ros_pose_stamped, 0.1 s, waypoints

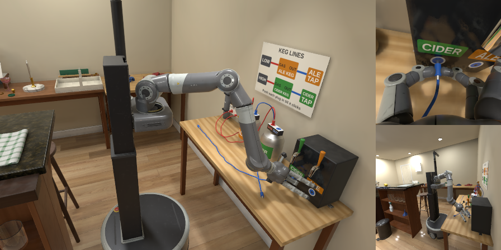R 721 -390 818, 84 -4 -55, 7 -98 18, 8, tips 0 -18 157, 30 126 155, 0 14 161, -30 126 156. Base. Camera -102 -1113 1610, 28 84 -47, 95 -30 4
pose: {position: {x: 0.7206, y: -0.3897, z: 0.8182}, orientation: {x: 0.877, y: 0.073, z: 0.471, w: 0.064}}
gripper: {position: 0.0085}
thumb: {thumb_x: 0.0000, thumb_y: -0.0179, thumb_z: 0.1574}
index: {index_x: 0.0303, index_y: 0.1264, index_z: 0.1554}
middle: {middle_x: 0.0000, middle_y: 0.0139, middle_z: 0.1606}
ring: {ring_x: -0.0303, ring_y: 0.1263, ring_z: 0.1555}
base: {forward: 0.0000, left: 0.0000, turn_left: 0.000}

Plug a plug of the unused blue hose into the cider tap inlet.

pose: {position: {x: 0.7275, y: -0.3876, z: 0.8182}, orientation: {x: 0.876, y: 0.073, z: 0.472, w: 0.064}}
gripper: {position: 0.0000}
thumb: {thumb_x: 0.0000, thumb_y: 0.0031, thumb_z: 0.1438}
index: {index_x: 0.0303, index_y: 0.1255, index_z: 0.1560}
middle: {middle_x: 0.0000, middle_y: -0.0208, middle_z: 0.1341}
ring: {ring_x: -0.0303, ring_y: 0.1261, ring_z: 0.1562}
base: {forward: 0.0001, left: 0.0000, turn_left: 0.000}
